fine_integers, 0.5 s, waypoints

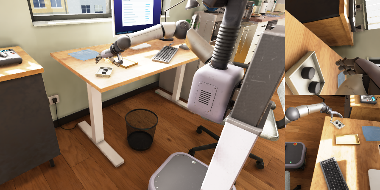R 639 60 807, 35 -38 -86, 82 57 8, 81, tips 15 -25 97, 19 102 98, 3 104 102, -11 102 97. Camera -132 706 1190, 53 -68 -50, -77 -64 6
63900,6005,80664,12400,23124,-2347,8060,1462,-2463,9685,1927,10193,9781,317,10399,10208,-1148,10171,9727

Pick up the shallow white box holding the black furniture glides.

65351,7894,78412,11118,22959,-3102,8060,1449,-2645,9591,1935,10197,9778,325,10371,10246,-1156,10188,9719
